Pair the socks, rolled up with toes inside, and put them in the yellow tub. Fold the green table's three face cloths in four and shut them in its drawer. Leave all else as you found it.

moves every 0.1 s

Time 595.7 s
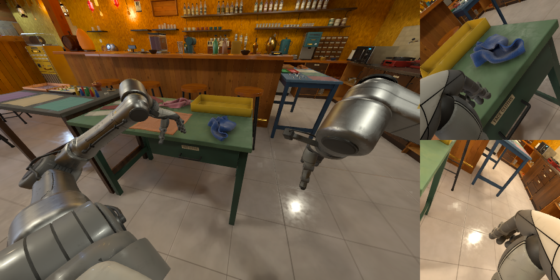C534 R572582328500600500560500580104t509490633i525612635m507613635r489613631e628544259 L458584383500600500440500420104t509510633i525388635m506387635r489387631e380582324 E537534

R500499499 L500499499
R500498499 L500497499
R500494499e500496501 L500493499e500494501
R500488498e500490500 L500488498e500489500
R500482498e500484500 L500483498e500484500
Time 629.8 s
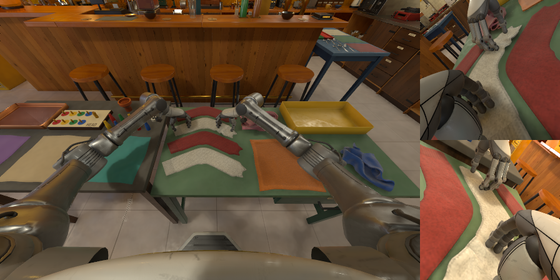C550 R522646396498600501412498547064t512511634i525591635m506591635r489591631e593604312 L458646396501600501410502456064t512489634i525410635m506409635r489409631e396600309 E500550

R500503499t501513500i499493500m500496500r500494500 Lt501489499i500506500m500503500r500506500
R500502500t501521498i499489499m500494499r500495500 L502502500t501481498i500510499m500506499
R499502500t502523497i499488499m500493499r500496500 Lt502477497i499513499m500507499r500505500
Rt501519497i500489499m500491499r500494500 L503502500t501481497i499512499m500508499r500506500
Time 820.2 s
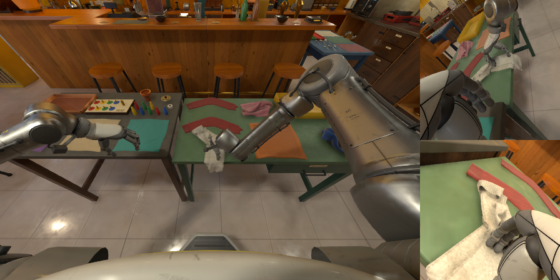C551 R507661363501600494479507597068t512508634i525593635m507592635r488594631e575546336 L414616333500600500413500450069t512492634i525406635m507407635r489406631e346565248 E500550

R502501507i500502500m500504501e504507499
R501501508m500504501e502506501
R502501507e500503500
R502501504i500502500m500504501e498500501
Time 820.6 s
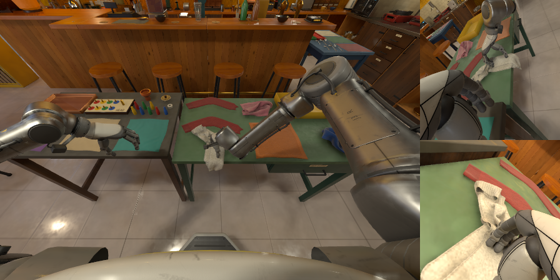C551 R507660366501600494479506597068t512508634i525593635m507593635r488594631e577548335 L414615333500600500413500450069t512492634i525406635m507407635r489406631e346565248 E500550

hold
Rm500504501
Rm500505501
hold
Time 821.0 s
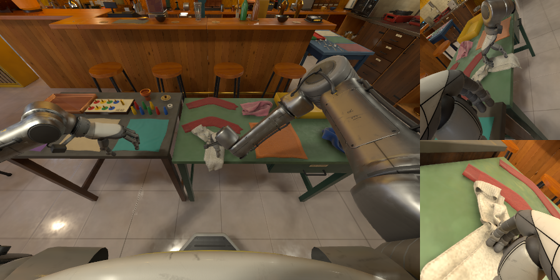C551 R507660366501600494479506597069t512508634i525594635m507593635r488594631e577547335 L414615333500600500413500450069t512492634i525406635m507407635r489406631e346564248 E500550

R501501499
hold
hold
R501496498500500500500
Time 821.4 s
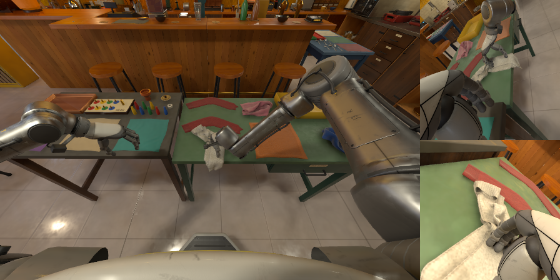C551 R507660366501600494479506598069t512508634i525594635m506594635r488594631e577547335 L414615333500600500413500450069t512492634i525406635m507407635r489406631e346564248 E500550

R501491497501501500500i501500501
R501484495503501501500i500499500
R501480491504501501500t500499500i500501500m500500499r500502500
R501483487508502501500i500501500m500498499
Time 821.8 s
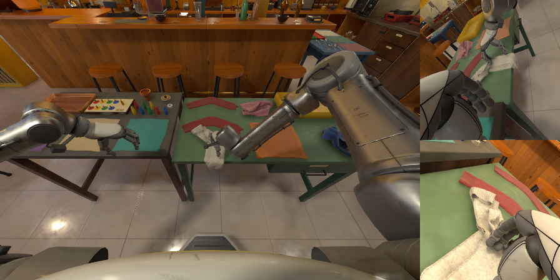C551 R507653364500600499480501598072t512508634i525595636m507597636r488595631e579544334 L414615333500600500413500450069t512492634i525406635m507407635r489406631e346564248 E500550

R501489483512502502500t500497500i500503500m500500499r500503500
R500495477515502503500
R499496473516502503500t500497500r500502500e508534497
R498497468516502502500t500497500i500502500m500502500r500502500e505538497
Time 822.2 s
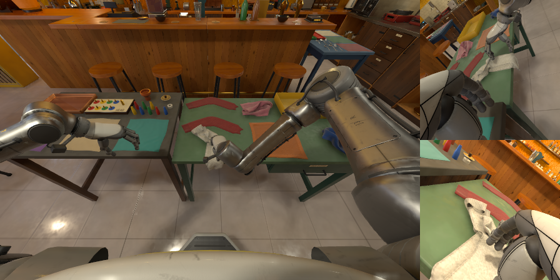C551 R507651356497598520484480597076t511505634i525597636m507597635r488598631e582553334 L414615333500600500413500450069t512492634i525406635m507407635r489406631e346564248 E500550

R498498467516501502500e499541496
R498499467517501503500t500497500i500503500m500503500r500503500e495543495
R498499468517502503500e494548492
R498500471516502503500t500497500i500503500m500503500r500503500e495551488
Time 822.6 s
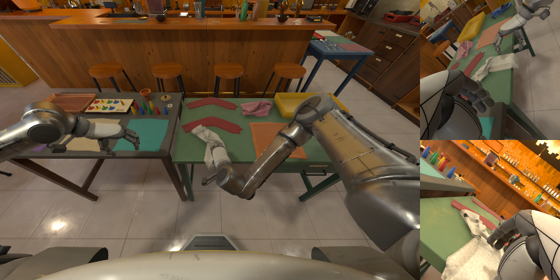C551 R505650344494591542487458590082t511502634i525600636m507600635r488601632e582570332 L414615333500600500413500450069t512492634i525406635m507407635r489406631e346564248 E500550

R498501474516502502500e496552485
R500502479517502502500t500498500i500502500m500502500r500502500e497549483
R500504483517502502500e496546482
R500508486517501502500t500499500e496543480
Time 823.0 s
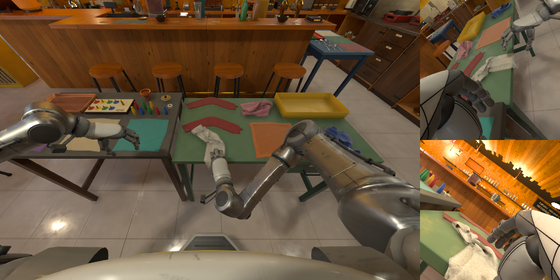C551 R505650337493578562491438578086t510500634i525602636m507602635r488603632e580589325 L414615333500600500413500450069t512492634i525406635m507407635r489406631e346564248 E500550

R500513488517501502500e496541478
R501517488517501502500e496542475
R501519489517502502500e499543471
R501521490517502501500e500543467
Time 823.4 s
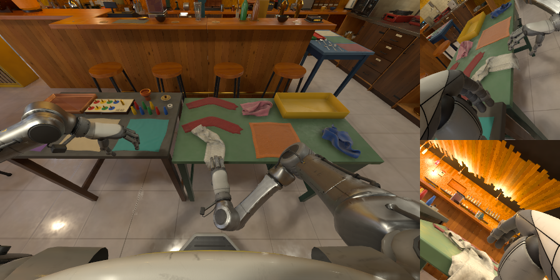C551 R505656334493561579494421561087t510499634i525602636m507602635r488603632e579607315 L414615333500600500413500450069t512492634i525406635m507407635r489406631e346564248 E500550

R500522491517501501500e499539466
R500523491517501501500e497535468
R500522492516501502500e494532469
R501520494516501502500e493528470
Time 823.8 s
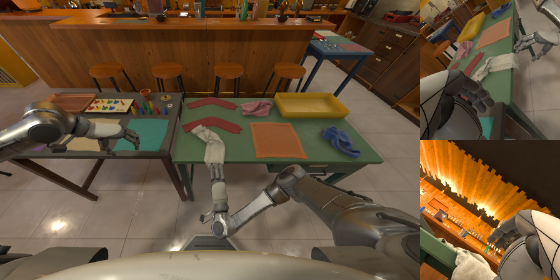C551 R504665331494540591497409540087t510499634i525602636m507602635r488603632e578622302 L414615333500600500413500450069t512492634i525406635m507407635r489406631e346564248 E500550

R501518495516501502500e491525470
R501515497515501501500e491522473
R500511499513501501500e491518477
R501508507509500501500e494512483
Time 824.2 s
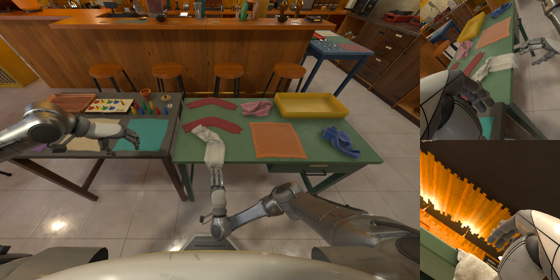C550 R504670331495520598499402520087t510499634i525602636m507602635r488603632e574631290 L414615333500600500413500450069t512492634i525406635m507407635r489406631e346565248 E500550

R501506515506500501500e496508488
R501505524505500500500e496506491
R500505529505500500500e495506492
R501503531504500501500e493504494
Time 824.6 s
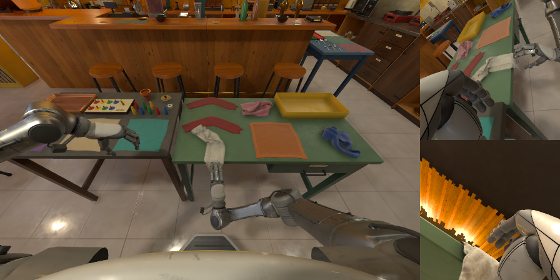C550 R504672342495513599499401513087t510499634i525602636m507602635r488603632e572634286 L414615333500600500413500450069t512492634i525406635m507407635r489406631e346564248 E500550

R501502528503500501500e492503497
R501500522502499500500e493501499
R501500515502499500500e494501499
R501499508
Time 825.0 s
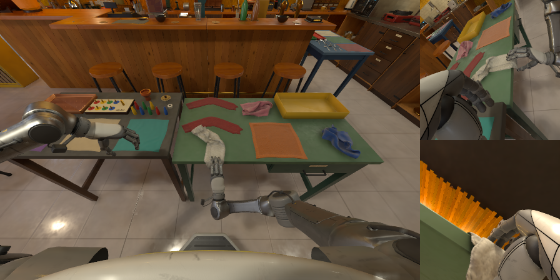C551 R505673350494509599499400509087t510499634i525602636m507602635r488603632e569635284 L414615333500600500413500450069t512492634i525406635m507407635r489406631e346565248 E500550

hold
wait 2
Rt500501500m500499500r500499500
Rt500503500i500499500r500497500
Rt500501500i500500499r500499500e500502497
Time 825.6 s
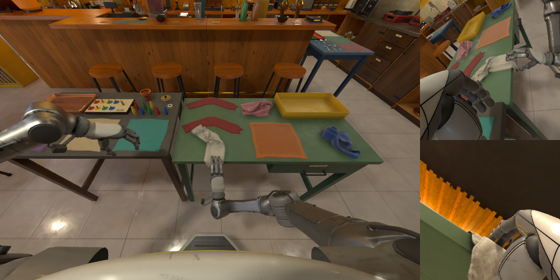C551 R505673351494509599499400509084t510501634i525602636m507602635r488601631e569635285 L414615333500600500413500450069t512492634i525406635m507407635r489406631e346565248 E500550

R500498499i500501500r500498500
Rt500505500i500498500m500497500r500495500
R501497499t500501500m500499500r500499500
R501496499t500503500i500495500m500496500r500498500
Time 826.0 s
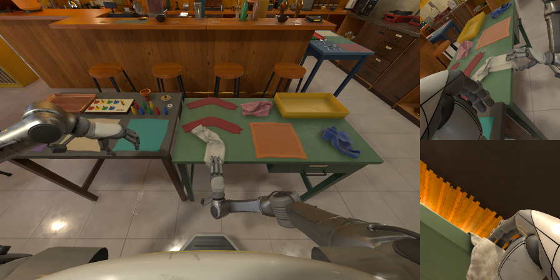C551 R504672351494509599499400509080t511503634i525600635m507600635r488598632e570636284 L414615333500600500413500450069t512492634i525406635m507407635r489406631e346565248 E500550

R501496499t501504500i500495500m500495500r500497500
R501497499t501504500i500495500m500495500r500495500
R501497499t501504500i500495500m500495500r500495500
R501496499t501504500i500495500m500495500r500495500
